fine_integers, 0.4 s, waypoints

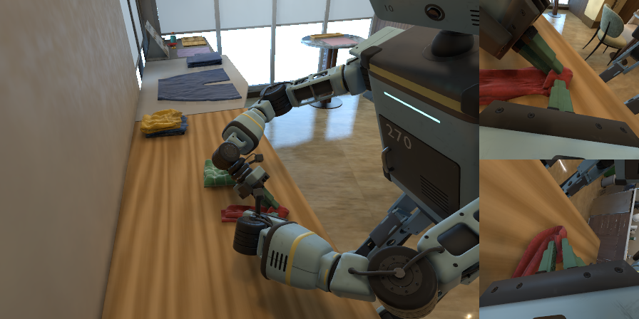R 418 -130 833, -55 53 -64, -45 46 77, 13. L 428 -89 830, -53 -68 -50, -79 62 0, 0. Base. Camera 652 506 1445, -18 -82 -55, -97 24 -4
41809,-13021,83267,9852,-23822,-11048,1309,42774,-8876,82979,9383,-19264,5429,0,0,0,0

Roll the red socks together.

42502,-14063,84837,10118,-24675,-10053,1306,42773,-8887,82963,9385,-19267,5429,320,3,5,0
